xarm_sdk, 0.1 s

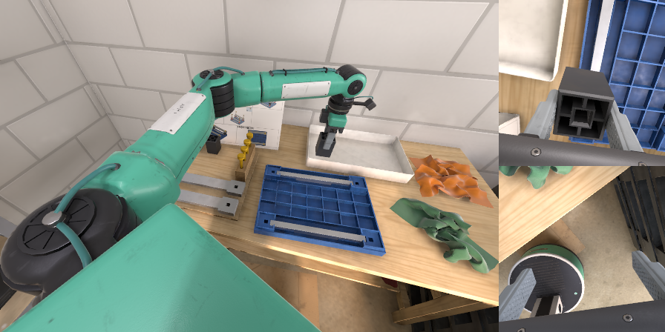R 550 -372 1045, 0 0 -100, 0 -100 0, 110. L 711 184 991, -1 0 -100, -90 -44 1, 49. Base. Head 39 46. Camera 112 50 1427, 54 44 -72, 63 -78 0
right.set_servo_cartesian([549.5, -371.8, 1045.3, 179.9, 0.0, 0.0])
right.set_gripper_position(850)
left.set_servo_cartesian([710.6, 183.5, 991.4, 179.4, 0.4, -63.7])
left.set_gripper_position(382)
base.move(0.0, 0.0, 0.0)
head.move(39.0, 45.8)

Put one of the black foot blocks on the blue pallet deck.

right.set_servo_cartesian([549.4, -372.3, 1044.4, 179.9, 0.0, 0.0])
left.set_servo_cartesian([725.5, 134.6, 973.1, 179.6, 0.0, -63.3])
left.set_gripper_position(305)
base.move(0.0, -0.1, 0.0)
